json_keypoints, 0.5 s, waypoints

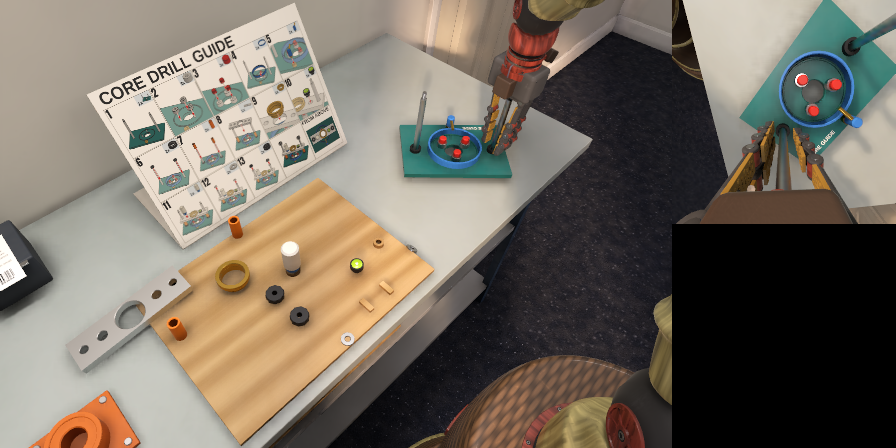R 483 -454 49, 1 -1 -100, 100 -8 1, 29. Camera 170 294 700, 46 -42 -78, -69 -72 -1
{"arm": {"points": [481.2, -453.3, 169.5, 458.1, -452.2, 49.2, 507.3, -456.2, 49.8]}}

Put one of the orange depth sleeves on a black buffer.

{"arm": {"points": [478.1, -450.8, 283.4, 453.0, -449.6, 163.1, 506.2, -453.9, 163.8]}}
